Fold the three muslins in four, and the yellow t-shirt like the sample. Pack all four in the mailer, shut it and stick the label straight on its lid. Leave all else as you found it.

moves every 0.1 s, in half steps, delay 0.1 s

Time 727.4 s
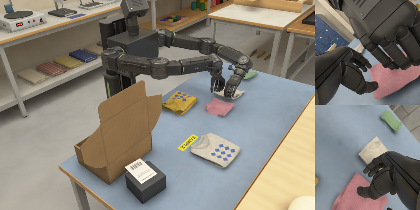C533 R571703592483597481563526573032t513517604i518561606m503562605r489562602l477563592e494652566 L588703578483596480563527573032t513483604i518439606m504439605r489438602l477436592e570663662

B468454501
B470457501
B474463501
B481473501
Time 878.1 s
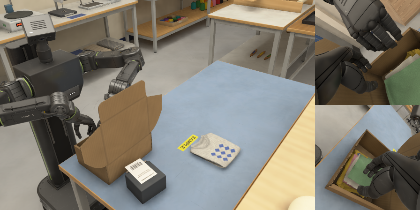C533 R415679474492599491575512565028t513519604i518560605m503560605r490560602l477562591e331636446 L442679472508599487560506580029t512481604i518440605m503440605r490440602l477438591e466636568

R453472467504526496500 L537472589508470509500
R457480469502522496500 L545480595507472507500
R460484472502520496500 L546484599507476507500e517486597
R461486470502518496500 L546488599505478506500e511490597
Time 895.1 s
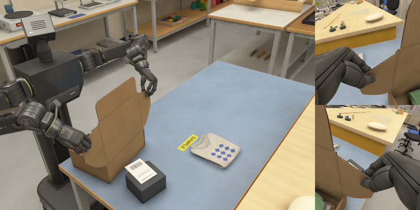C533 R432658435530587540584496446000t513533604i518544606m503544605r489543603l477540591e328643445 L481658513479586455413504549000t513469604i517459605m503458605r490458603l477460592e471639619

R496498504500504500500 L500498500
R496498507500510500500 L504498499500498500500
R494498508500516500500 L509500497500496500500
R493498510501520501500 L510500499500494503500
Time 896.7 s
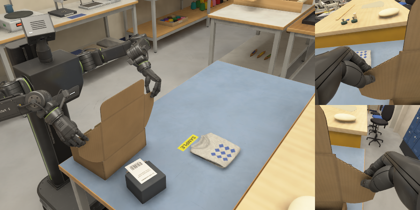C533 R428658441544586525548501412000t511533604i517544606m503545605r489544603l477540591e323638446 L487658511484587453405499531000t512469605i517458605m504458605r490457603l476458592e472637614

R501500521506526503500 L499500499501482507500e498480486
R502500523506526503500t503514495i499490496e520480503 L496500498501480507500l503500499
R499502523506526503500e518470508 L493500498500476506500e495470483
R499502523507526502500e517464509 L489500500500474506500e492466483
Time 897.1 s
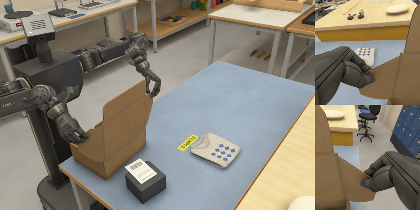C533 R428657444547586520532505406000t512533604i517544606m503544605r489542602l477540591e326635447 L487658511486586452402495520000t512469605i517459605m503458605r488457603l476458591e472634612

R498504521507526502500e517462512 L483500499500474506500t503483494i500505498m500504498l503499500e489462483
R499504520507526502500e518462513 L480502499500474506500e489462480
R498504518506524503500i500489495r500499499e518466513 L479502498500474506500e489464480
R498504516506522503500e518470510 L479502498500476506500e491468481
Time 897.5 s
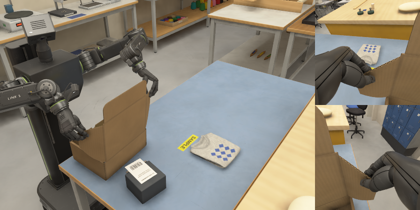C533 R428657447549586516517509402000t513533604i517544606m503544604r489542602l477540591e328629449 L484658511491586450400492504000t512470605i517459605m503458605r489457602l477456592e470628610

R498504513504518502500e515476510 L482502498500480506500e492474483
R500504511504514502500e514478509 L482502498500484506500e492478486
Li500503499r501503499l500500499e495486491
R500502506
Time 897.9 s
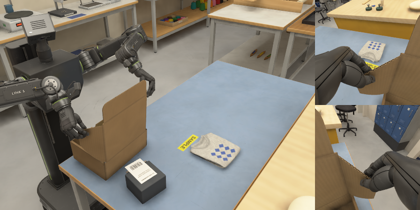C533 R428657449550585513507511401000t513533604i517544606m503544604r489542602l477540591e330624450 L482658511494586449401489493000t512470605i517459605m503458605r489457602l478456592e468623607

Li500504498m501504498l499499500
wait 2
Rt501515494m500499500r501500500
Rt501513495i500490496 Lt503486495l500499500
R500502503t500505499i500496499r500499500 Lt501494498i500501499m500502499r500501499l500499500
Rt500499500i499500500m500500499r499500500e501492504 L494502497t500501500i500499500m500499500r500499500e496490496
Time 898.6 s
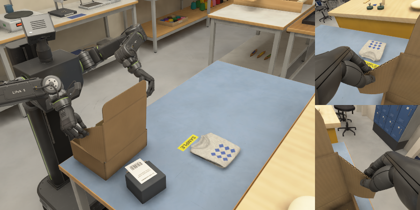C533 R428657449550586513505512401000t513533604i518545606m503544605r490543602l477540591e330623451 L481658511494586449401488491000t512469605i518459605m503458605r489457602l477455591e468622607

R500502506t500499500i499501500m500501500r499501500l500501500 Lt500501500l500499500e493486496
R500502506t500498500i500502500m500502500r500502500l500503500e501484507 L492502497t500501500i500498501m500498500r500498500l500498500
R500500506t500498500i500502500m500503500r500503500e503482509 Lt500501500i500496501m500497500r500497500l500497500e492484497
R498498507t500496500i500505500m500505500r500505500l500505500e503482509 L492498500t501503499i500493501m500495500r500495500l500497500
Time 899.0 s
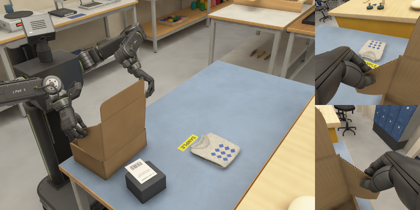C533 R428658449550586513505512401002t513531605i517546606m503545605r489544602l476542591e330621452 L481658511494586449401488491002t512472605i517459605m503456605r489455603l477453591e467620607

Rt500491499i500510499m500510500r500513500l500516500e501484507 L491496503t501509499i500487501m500489500r500489499l500492500e490482498
R498498507t500493500r500511500l501516500 Lt501511499i500485501m500490500r501491499l500491500e492482497
R498498507t500495500m500506501l504511499e501486507 L493498501t501507500i500490499r501493500l500492500
Rl504508498e503484509 Lt500500501i500495499l500495500e492486497
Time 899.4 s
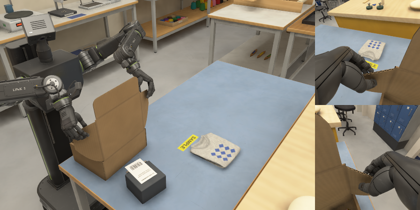C533 R428658450550586513505512401015t513525604i517553605m503553605r489553602l475553592e330618453 L480658510494586449401488492016t512478604i517451607m503448605r489447602l477446592e465617607

Rl502503499 Lt500496500l500499500
R497498503l499499501 L497498503t500496500
Rr501499500l499498501
Rl499497501
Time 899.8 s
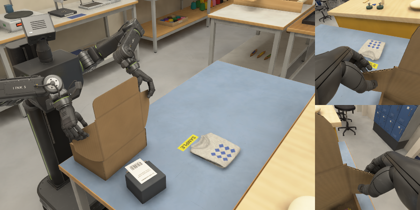C533 R428658451550586513505512401022t513522604i517557605m503557605r489558602l478562591e330616454 L480658510494586449401488492023t513479604i517444606m503444605r490443602l477440592e464615607

hold
Rr500499500l499498500
Rl499498500
hold
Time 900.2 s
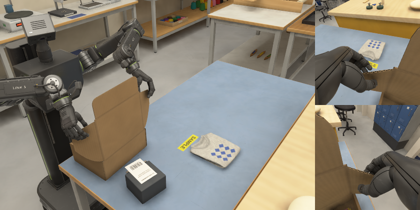C533 R428658451550586513505512401022t513522605i517557605m503557605r490557602l477560592e330616454 L479658510494586449401488492022t513478604i517444606m503444605r490443602l477441592e464615607

Rl500498500
hold
L499498501499502499500
R496500501499496499500 L498500504500506497500
R492500500496494498500 L500500506499512496500
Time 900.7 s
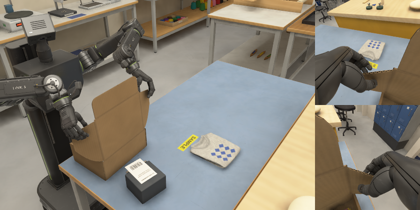C533 R428658451550586513506512401022t513522605i517557605m503557605r490557602l476559592e330616454 L479658510494586449401488492022t513478604i517444606m503444605r490443602l477441592e464615607

R490500498496490498500l501499500 L500500508499516496500
R489500497494488497500 L501500510499518493500
R487500495493488498500 L501500510499520493500
R485502495493488498500l500501500 L501500510499522493500
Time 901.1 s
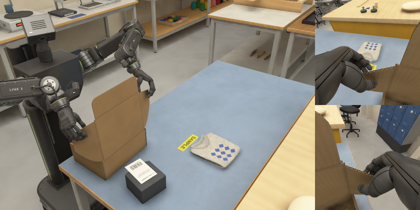C533 R426658450550585514512509401022t513522605i517557605m503557605r490557602l477558592e327618453 L480658512492586449400492502022t513478604i517444606m503444605r490443602l477441592e465617610

R486502497493486498500 L501500510499522493500
R486502497493486498500l499501500 L501500510497522491500
R487500495493486498500 L501500510497522491500
R487500495494486497500 L500500511499522493500
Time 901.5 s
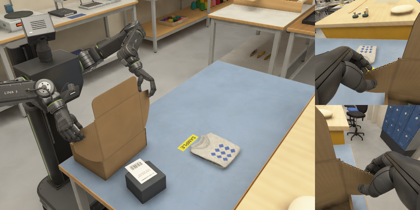C533 R424658449550586514520504402022t513522605i517557605m503557605r490557602l477559592e323620452 L480658513489586450401497516022t513478604i517444606m503444605r490443602l477441592e466620615

R487500495492486497500 L500500511499522493500e499510523
R486502497493486498500 L501500510499520493500
R487502495493488498500 L501500510499518493500
R489500497496490498500 L500500508499516496500
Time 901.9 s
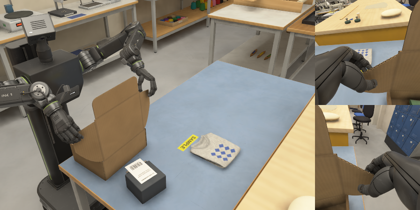C533 R422659448550586514529499404022t513522605i517557605m503557605r490557602l477559592e318623452 L480658515486586451404501529022t513478604i517444606m503444605r490443602l477441592e466622619

R492500497496492498500 L500500506499512496500
L498500504499508499500
L500500503499504499500
hold
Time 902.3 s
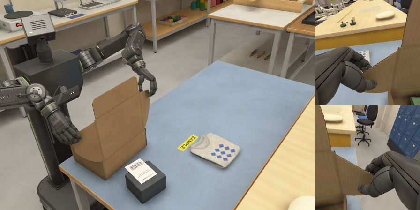C533 R421659447550586515533497406022t513522605i517557605m503557605r490557602l477559592e316625451 L480659515485586451407503536022t513478604i517444606m503444605r490443602l477441592e466624622

hold
hold
Rt500502500i500499500m500498500r500499500l500498500 Lt500498500i500503500m500501500r500502500l500502500
Rt500505500i500496500m500494500r500495500l500495500 Lt500495500i500506500m500504500r500505500l500505500
Rt500505500l500495500 Li500506500r500505500l500505500
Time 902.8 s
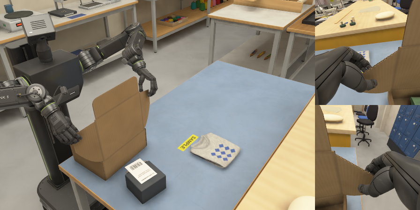C533 R421659447550586515533497406021t513523605i517556605m503556606r490556602l477558592e316625451 L481659516485586451407504536020t513477604i517445606m503444605r490444602l477442592e466625622

Rt500505500i500496500m500494500r500495500l500495500 Lt500496500i500506499m500504500r500505500l500505500
Rt500505500i500496500m500494499r500495500l500495500 Lt500496500i500506499m500504500r500505500l500505500
Rt500505500i500496500m500498499r500495500l500495500 Lt500496500i500505500m500504500r500505500l500505500
Rt500505500i500495500r500495500l500494500 Lt500496500i500504500m500504500r500505500l500505500
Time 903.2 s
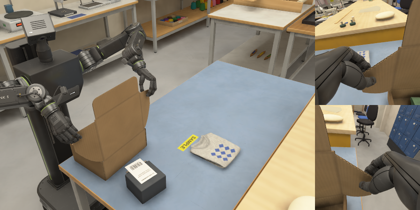C533 R421659447550586515533497406010t513528605i517552605m503550606r490550602l477552592e316625451 L481659515485586451407504536009t513473604i517452605m503449605r490449602l477448592e466625622

Rt500505500i500495500m501501500r500495500l500494500 Lt500496500i500504500m500504500r500505500l500505500
Rt500505500i500495500r500500499l500495500 Lt500495500i500504500m500504500r500505500l500505500
Rt500503500i500495500 Lt500497500i501500500m500505500
Rt500503499i500499500r500499499 Lt500498499i500502499m500499500l500504500
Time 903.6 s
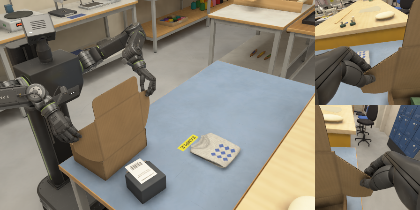C533 R421659447550586515533497406002t513533605i518546606m504549605r490547602l477544592e316625451 L481659516485586451407504536001t513469605i518456606m503455605r489456603l477455592e466625622

Rt501508497i500496498m500498499r500499500 Lt500492497i499505498m500500499r500502499l500504500
Rt501513495i499493497m500497499 Lt501486495i499506498m500501499r500502499
Rt501514494i499492496r500499500 Lt501484494i500506497m500502499
Rm500497499r500498499 Lt502484494m500503499
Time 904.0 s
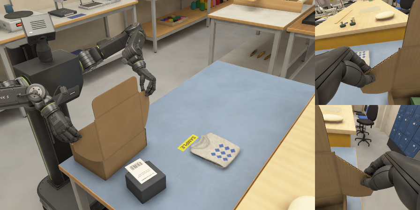C533 R421659447550586515533497406000t513535605i518546606m504548605r489547602l477544592e316625451 L481659515485586451407504536000t513469605i517458605m503455604r489457602l476459592e466625622

Ri500491497 Li499508497l500501500
Rr501497499
Rr501498499
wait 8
R498498504500502500500t502513495 L494498503500496500500
R497498506500504500500 L493498504500492500500
